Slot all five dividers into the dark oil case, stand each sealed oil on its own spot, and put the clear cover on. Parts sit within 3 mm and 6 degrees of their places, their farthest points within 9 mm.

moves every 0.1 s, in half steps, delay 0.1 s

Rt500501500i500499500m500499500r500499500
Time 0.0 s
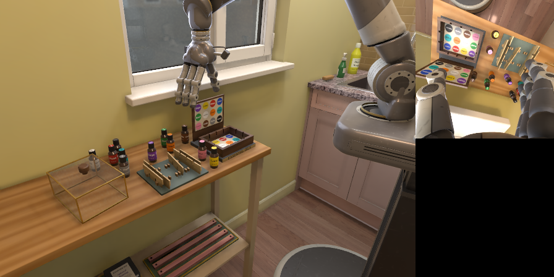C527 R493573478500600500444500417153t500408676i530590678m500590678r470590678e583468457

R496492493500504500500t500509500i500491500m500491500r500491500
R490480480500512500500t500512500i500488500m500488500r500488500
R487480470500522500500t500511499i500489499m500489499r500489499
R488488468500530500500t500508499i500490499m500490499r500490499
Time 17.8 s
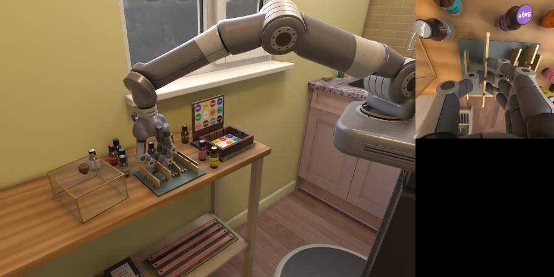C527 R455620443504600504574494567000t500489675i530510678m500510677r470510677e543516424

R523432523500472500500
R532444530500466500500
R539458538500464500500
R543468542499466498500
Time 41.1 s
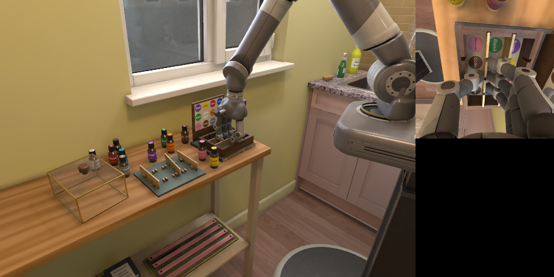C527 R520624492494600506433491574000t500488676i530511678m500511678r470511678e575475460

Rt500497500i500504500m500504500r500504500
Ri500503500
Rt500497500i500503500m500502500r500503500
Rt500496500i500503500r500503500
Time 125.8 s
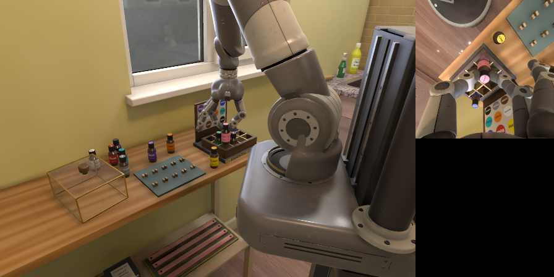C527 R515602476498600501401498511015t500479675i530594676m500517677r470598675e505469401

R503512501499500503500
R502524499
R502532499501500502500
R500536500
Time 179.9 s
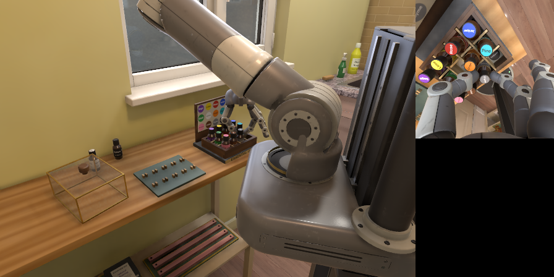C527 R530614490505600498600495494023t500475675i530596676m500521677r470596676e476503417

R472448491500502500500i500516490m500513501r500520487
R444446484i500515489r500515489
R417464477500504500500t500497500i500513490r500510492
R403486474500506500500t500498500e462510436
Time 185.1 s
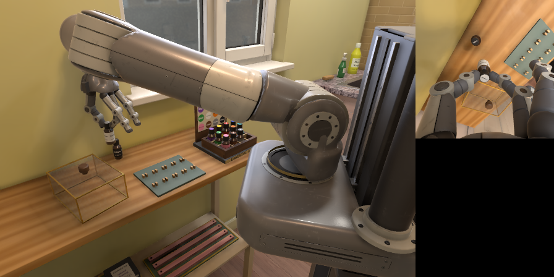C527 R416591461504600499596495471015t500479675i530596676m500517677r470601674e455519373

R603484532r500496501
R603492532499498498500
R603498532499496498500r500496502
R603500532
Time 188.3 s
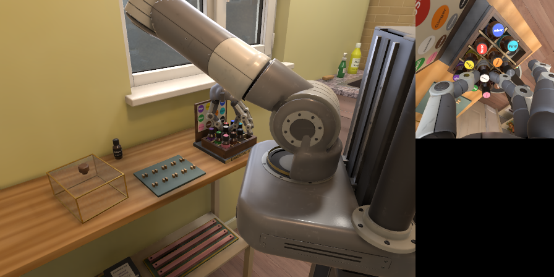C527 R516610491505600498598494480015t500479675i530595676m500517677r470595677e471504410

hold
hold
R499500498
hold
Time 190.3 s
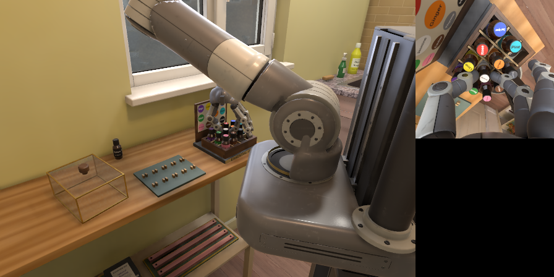C527 R516613490505600498598494480022t500476675i530594676m500521677r470595677e471506411

R508464490501498502500
R527468470503498505500
R536482458502498508500t500499500i500513493m500501500r500514493
R531498466501498506500t500498500i500517491m500502500r500519490
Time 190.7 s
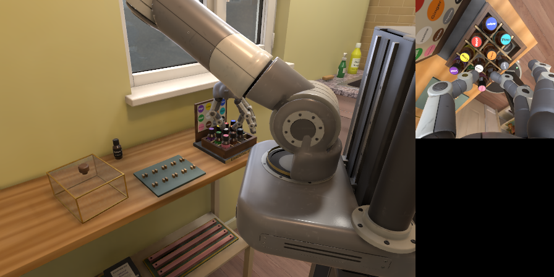C527 R519607486503600500598497481023t500476675i530595676m500522677r470595676e473500408

R518508480499498503500i500521488r500517490
R507506491t500498501i500517488r500512491
Ri500513490r500509493
R500498500500500500500r500510491
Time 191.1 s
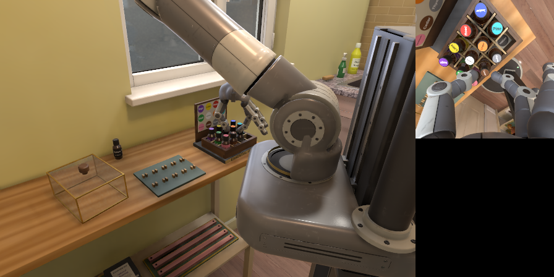C527 R523607482500600500598500483026t500474676i530618662m500523678r470615665e476496407

R500500500r500508494
R500506500i500502498
R500516500
R500520500
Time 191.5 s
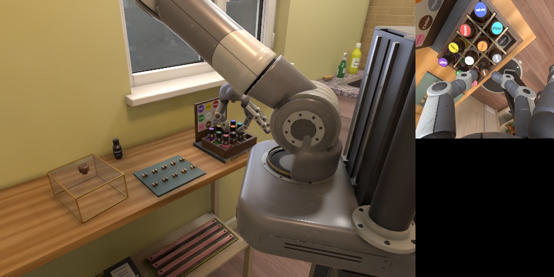C527 R523608482500600500598500483027t500473676i530624657m500524678r470624657e475496407

R502520499
R502516499
R500508500
R500502500
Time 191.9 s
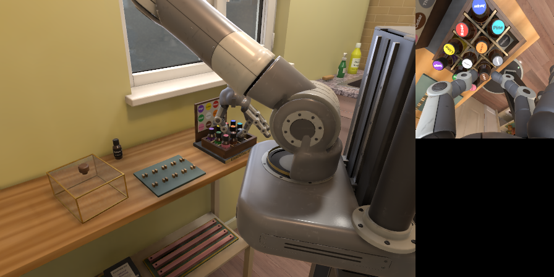C527 R523612482500600500598500482027t500473676i530624657m500524678r470624657e475498409

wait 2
R500502500t500506500m500496501
hold
Rm500496500
Rt500501500m500494500
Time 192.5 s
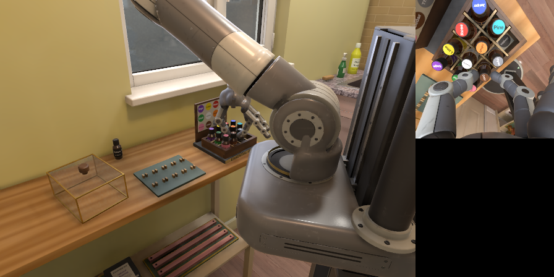C527 R523613482500600500598500483021t500477676i530624657m500521678r470624657e475498409

Rt500504498i500499501m500493497r500499501
Rt500512495i500496504m500483493r500494505
Rt500519492i500493506m500474488r500493506
Rt500520492i500492506m500473487r500492506
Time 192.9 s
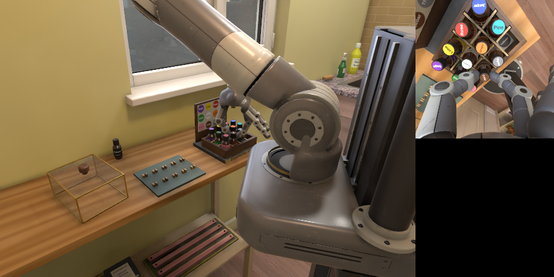C527 R523613482500600500598500483018t500478676i530624657m500519678r470624658e475498409

Ri500492506r500492506
R498496501499500498500i500492506m500472487r500492506
R498494501498500497500i500492505r500492505
R497496502i500492505r500492505
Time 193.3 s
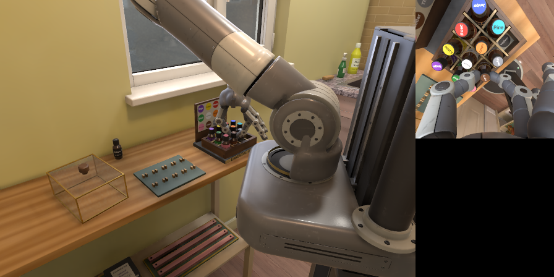C527 R523613482501600500598499482015t500480675i530614665m500518678r470613666e475498409

R498500504i500492505r500492505
R499502503i500492505r500492505
R500504500i500492505r500492505
Ri500491504r500494503
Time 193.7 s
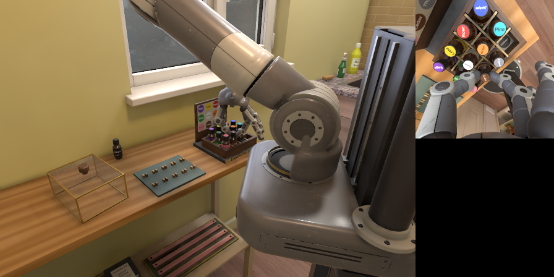C527 R523612483502600499598498483015t500480675i530604672m500518678r470603672e474499409

hold
hold
R500500500t500509497i500501500m500485495r500501500
Rt500499500i500504499m500499500
Rt500498500i500503499m500501500
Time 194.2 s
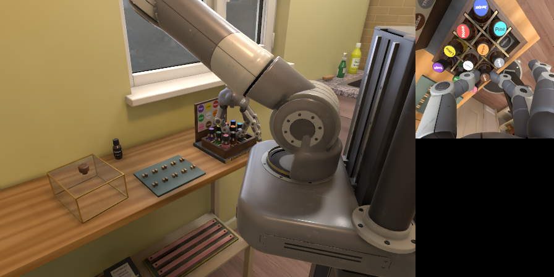C527 R522613483502600499598498483015t500480675i530595676m500518678r470597675e474499409

R500502500t500498500m500503500
Rt500497500m500503500
Rm500503500
hold
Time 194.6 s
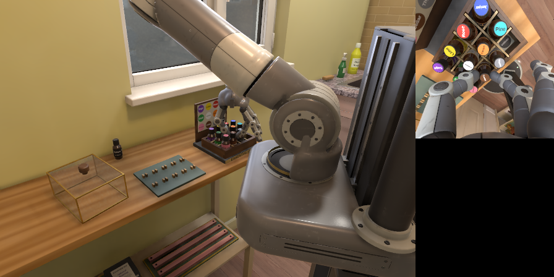C527 R522613483502600499598498483021t500477676i530598675m500521678r470599675e474499409

Ri500510495m500502500r500510494
R500488500t500499500i500516490r500514492e496502493
R500470500t500499500i500516490r500515491e499492487
R483462494502500499500i500515489r500512491e498482469
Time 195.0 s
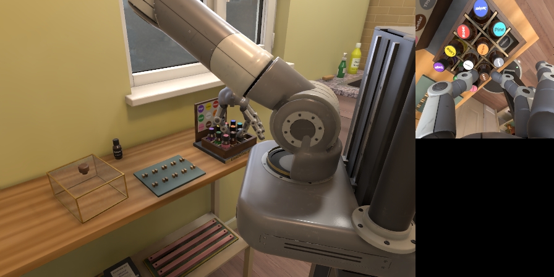C527 R522611483502600499598498483026t500475676i530609669m500524678r470609669e474500409

R451462485503500498500t500499500i500512491r500507494e486484445
R422474474506498499500r500506495e474496425
R407488469508496498500i500504496
R403498469508496498500
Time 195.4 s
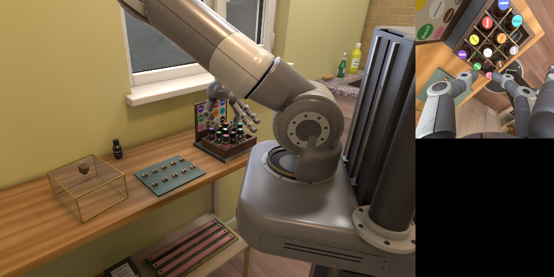C527 R510604479503600503599498483027t500474676i530624658m500524678r470615665e471497397

R400502469508498498500i500501499r500506495
R401502470508498498500
R400500473509496499500r500505496
R398500477509496499500r500505496
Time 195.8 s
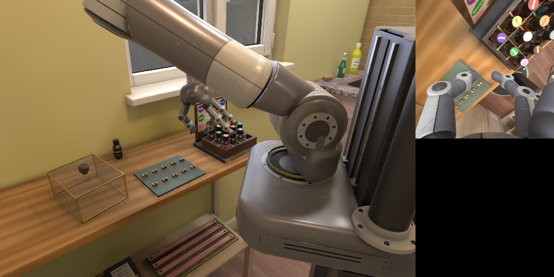C527 R488604473505599510599496485027t500474676i530625657m500524678r470618663e463501378

R397500480511496498500r500505496
R399500486511496498500r500504496
R400500492509498499500e482544457
R397502498509498499500
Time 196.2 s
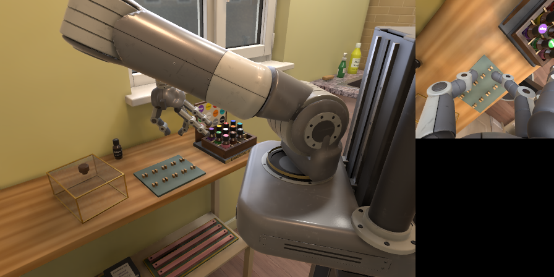C527 R468604469506598517599496487027t500474676i530625657m500524678r470623659e459509363

R396502501509496499500
R396500506509496499500
R399500511510496501500
R400502515512496500500
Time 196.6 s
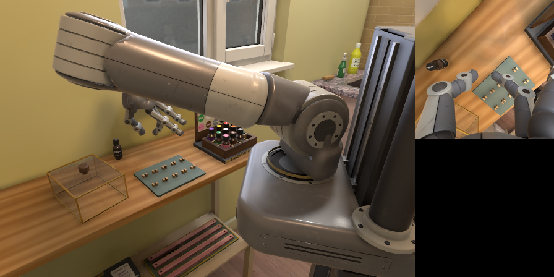C527 R445604470508597523599495489027t500474676i530625657m500524678r470624657e456519358

R400500515512496500500
R401504514509496499500e485548518
R408510513507498500500
R428520512505498501500
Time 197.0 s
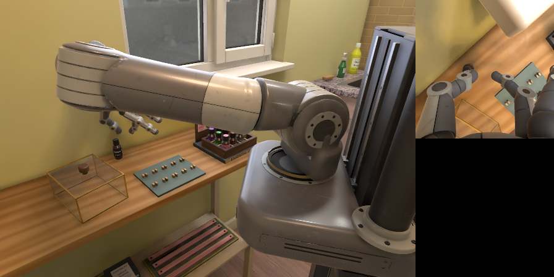C527 R420605473509595531599494491027t500474676i530625657m500524678r470624657e452529360

R458526508504498502500
R483522503
R496510500
hold
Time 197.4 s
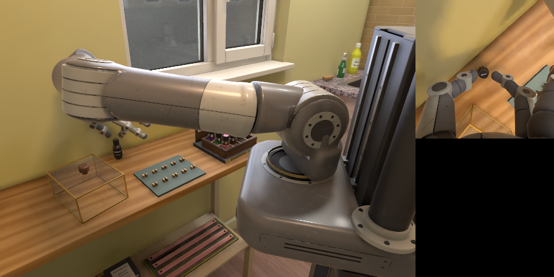C527 R411610475508594533599494492027t500474676i530625657m500524678r470624657e451536364

hold
hold
hold
R501514502
R501530502
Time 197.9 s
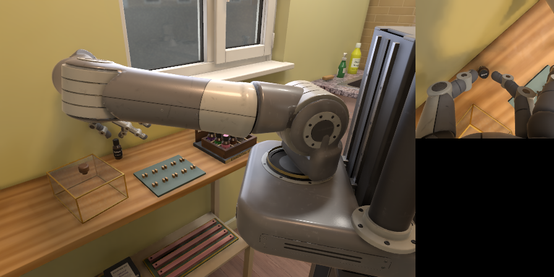C527 R411610475507594534600495492027t500474676i530625657m500524678r470624657e451536364

R500534500
R500528500
R502516499
hold
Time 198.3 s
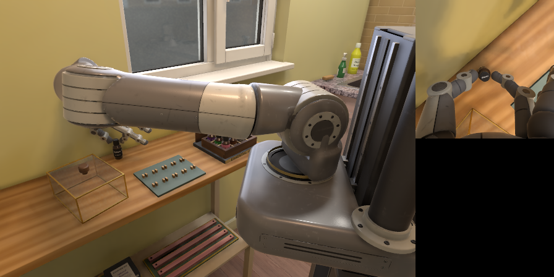C527 R411616475507594534600495492027t500474676i530625657m500524678r470624657e450539364

hold
hold
R500502500t500505500m500495500
hold
Rt500505500m500495500
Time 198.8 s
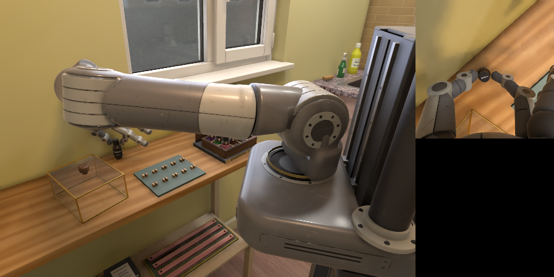C527 R412617475507594534600495492026t500475676i530625657m500523678r470624657e450539364

Rt500505500m500494500
Rt500503499m500494498
Rt500510496i500495504m500484493r500495505
Rt500517493i500493506m500474488r500493506
Rt500518492i500493506m500472487r500493506
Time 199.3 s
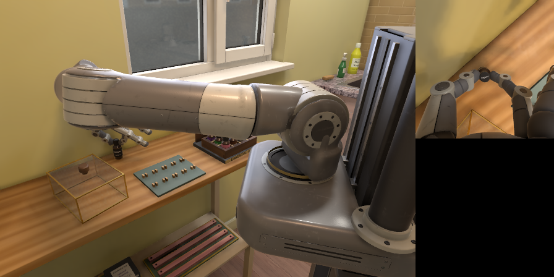C527 R412617475507594534600495492017t500478676i530624658m500518678r470624658e450539364

R500496500t500519492i500492506m500472487r500492506
R500478500i500492506r500492506
R503456501500498500500i500492506r500492506
R512432500500492500500i500492505r500492505e507462489
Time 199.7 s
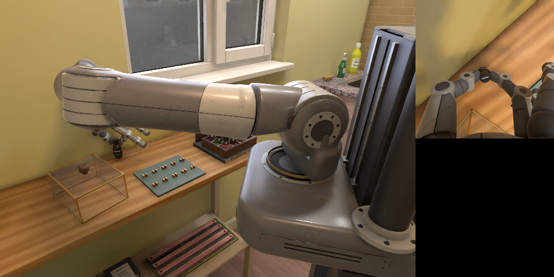C527 R412617475507594533600495492015t500480675i530615665m500518678r470616664e450538364

R523412500500482500500i500492505r500492505
R546410503500474500500i500493504r500493504
R568420504500470500500i500493504r500493504
R584436504500468500500
